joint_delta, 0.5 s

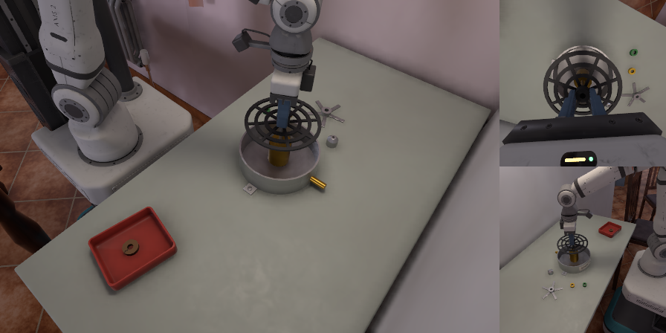R joints -28 8 109 -1 63 0, 449 209 147, 1 -1 -100, -48 88 -1, 26. Torso joints 363. Camera 719 -205 604, -40 47 -79, 75 66 1

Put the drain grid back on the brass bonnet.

R502507514500479499490
